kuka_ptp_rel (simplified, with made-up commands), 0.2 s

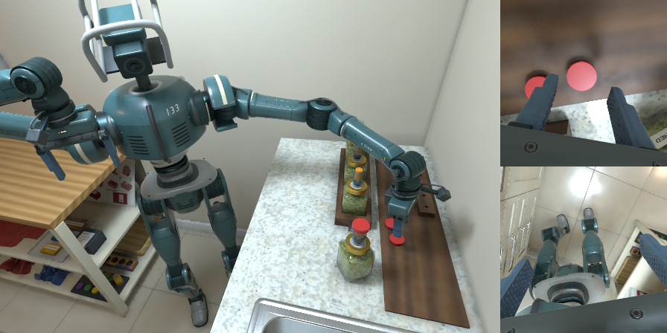R joints 144 41 -102 110 -44 99 -111, 321 -147 396, 0 0 -100, 0 -100 0, 110. L joints 75 62 -77 51 -98 79 22, 515 592 75, 10 7 -99, 56 -83 0, 52. Torso joints 486. Base. Camera 937 92 761, -77 16 -61, 29 95 -11

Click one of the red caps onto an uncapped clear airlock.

L: PTP_REL {A1 -0.23, A2 -0.07, A3 0.00, A4 -0.20, A5 0.04, A6 -0.29, A7 -0.12}
L: GRIP(47.6)
